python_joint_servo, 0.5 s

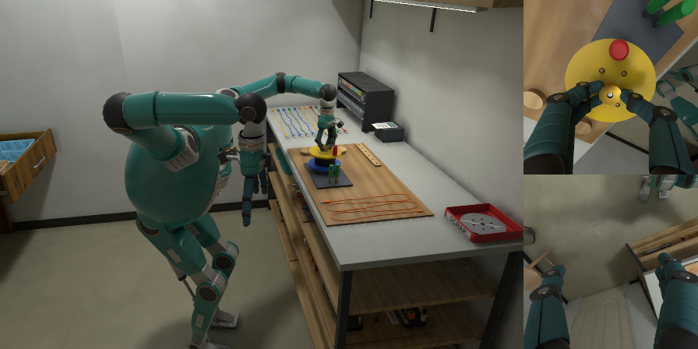R joints 52 133 -25 100 -51 90 96, 367 -485 297, 0 0 -100, 0 100 0, 126, tips 0 -75 146, 12 74 147, -12 74 147. L joints 93 82 -60 106 -84 92 -81, 494 303 129, 0 0 -100, -61 -79 0, 20, tips 0 20 145, 12 -17 146, -12 -17 147. Torso joints 402. Base. Camera 569 -1284 785, -20 87 -45, 98 21 -2
right.servo_j([0.906, 2.321, -0.436, 1.749, -0.893, 1.573, 1.675])
right.gripper.move(0.126)
right.move_thumb(0.000, -0.075, 0.146)
right.move_index(0.012, 0.074, 0.147)
right.move_middle(-0.012, 0.074, 0.147)
left.servo_j([1.620, 1.435, -1.043, 1.850, -1.470, 1.604, -1.412])
left.gripper.move(0.020)
left.move_thumb(0.000, 0.020, 0.145)
left.move_index(0.012, -0.017, 0.146)
left.move_middle(-0.012, -0.017, 0.147)
torso.move(0.402)
base.move(0.000, 0.000, 0.000)

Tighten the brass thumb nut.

right.servo_j([0.907, 2.323, -0.436, 1.754, -0.892, 1.571, 1.679])
left.servo_j([1.591, 1.433, -1.007, 1.851, -1.477, 1.612, -1.726])
left.gripper.move(0.003)
left.move_thumb(0.000, -0.007, 0.131)
left.move_index(0.012, 0.005, 0.137)
left.move_middle(-0.012, 0.006, 0.136)
